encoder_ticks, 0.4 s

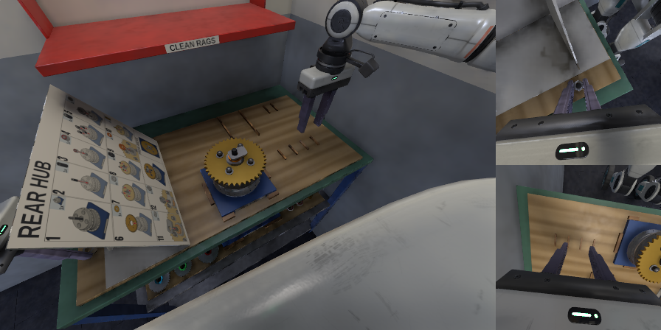R joints 107 65 -105 96 97 -90 26, 463 -379 144, 0 0 -100, -8 100 0, 54. L joints 91 70 -108 103 111 -67 101, 398 279 34, -11 -40 -91, -97 25 1, 23. Torso joints 338. Base. Head -24 52. Camera 139 -30 500, 57 -25 -79, -40 -92 0
3269,2785,851,3143,3154,1028,2342,54,3081,2840,820,3221,3314,1286,3198,23,338,0,0,2048,1778,2637

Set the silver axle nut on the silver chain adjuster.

3269,2786,851,3143,3154,1028,2342,54,3154,2865,879,3258,3344,1181,3252,0,338,0,0,2048,1779,2637
